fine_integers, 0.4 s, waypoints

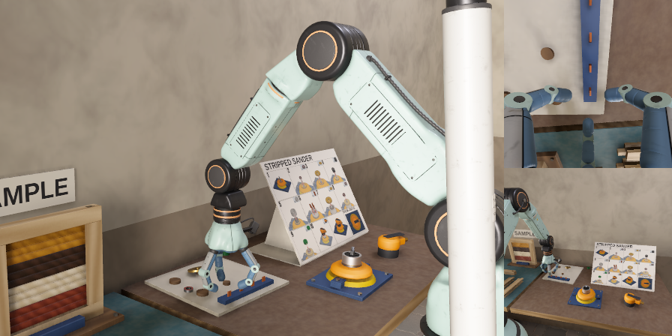R 479 -12 895, 0 0 -100, -82 58 0, 53, tips 0 -34 136, 30 17 136, -30 18 136. Base. Camera -204 850 1365, 57 -80 -18, -81 -59 3
47901,-1225,89518,14438,-27857,34,5316,0,-3415,13610,3037,1711,13589,-2994,1759,13614,0,0,0

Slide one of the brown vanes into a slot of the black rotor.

47963,-1138,89434,14426,-27919,7,5372,0,-3446,13554,3109,1742,13570,-3058,1787,13630,15,11,1
